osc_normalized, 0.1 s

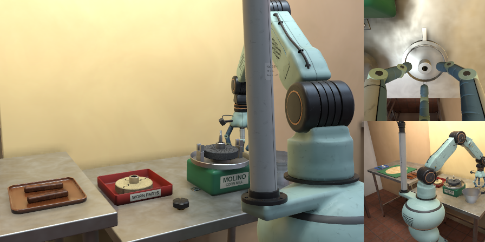R 505 -179 874, -1 0 -100, 87 -50 0, 56, tips 0 -36 146, 31 18 147, -31 18 147. Base. Camera -623 664 1232, 87 -45 -18, -46 -89 1

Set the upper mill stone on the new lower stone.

[0.001, -0.003, -0.059, 0.000, 0.000, 0.000, 0.33, 0.000, 0.038, 0.000, -0.032, -0.019, 0.000, 0.033, -0.017, 0.000, 0.000, 0.000, 0.000]
